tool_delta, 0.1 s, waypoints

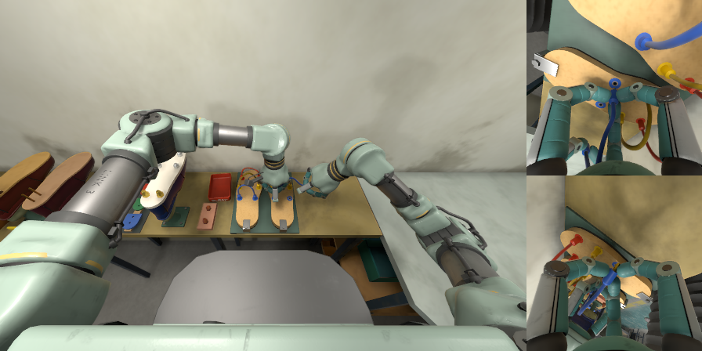R 145 499 370, -38 89 26, -5 26 -96, 12, tips 0 -16 132, 11 6 132, -12 7 132. L 42 520 366, 6 100 -3, -86 7 51, 7, tips 0 12 132, 11 -7 132, -9 -5 131. Base. Head 0 49. Camera 581, 0 75 66, 100 0 0

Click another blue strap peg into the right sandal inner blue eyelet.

R500500500500501498488t500505497i500497499m501497499 L500500506500500500493t500489491i486509489m514507490 B500500500 E504498
